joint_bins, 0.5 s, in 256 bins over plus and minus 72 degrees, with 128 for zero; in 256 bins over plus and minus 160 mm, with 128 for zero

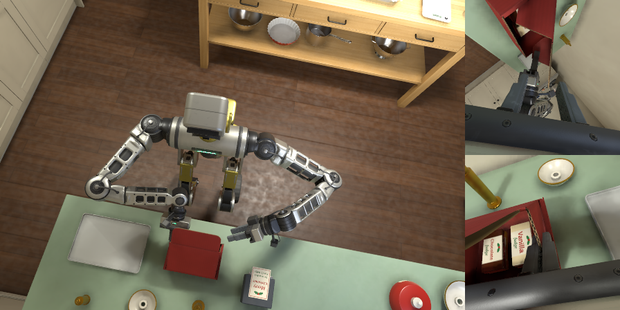R joints 90 31 -102 129 -147 93 107, 450 -82 107, 77 -4 -64, -7 -100 -3, 3. L joints 46 71 -32 125 -65 53 92, 399 145 234, 29 -83 -47, 62 -21 75, 44. Torso joints 341. Base. Camera 561 74 1428, -37 2 -93, -13 99 8

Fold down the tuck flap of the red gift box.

128 128 128 128 128 128 128 11 131 109 115 126 113 114 148 101 128 128 128 128
